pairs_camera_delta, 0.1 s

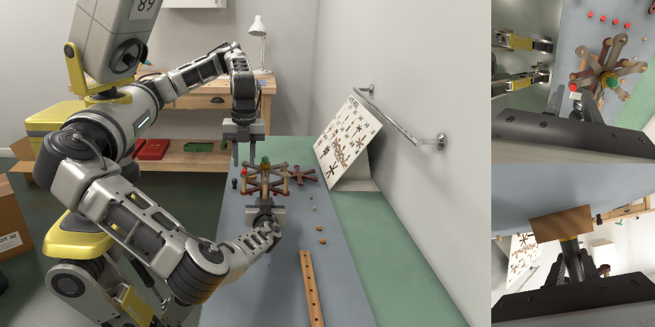R 58 118 985, 3 -31 95, -100 -2 3, 29. L -5 -5 890, 0 89 45, 100 2 -3, 33. Base. Camera 1386, 0 -90 -44

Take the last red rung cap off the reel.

R: position x=+0 y=+0 z=+0 rotation rx=+0.0 ry=+0.0 rz=-0.1 grip=-29 | L: position x=+0 y=+6 z=+3 rotation rx=-0.2 ry=+0.0 rz=+0.0 | base forward=+0 left=+0 turn_left=+0.0
